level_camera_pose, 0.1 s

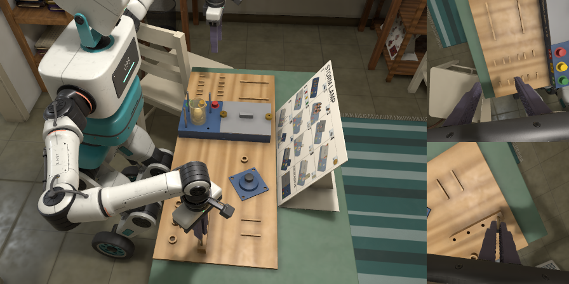R -51 932 461, 0 100 0, -66 0 -75, 6. L -3 861 1219, 0 100 0, -19 0 -98, 71. Base. Camera 1049, -1 77 64, 100 2 0
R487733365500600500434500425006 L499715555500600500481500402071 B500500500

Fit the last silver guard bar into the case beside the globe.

R487732365500600500434500425000
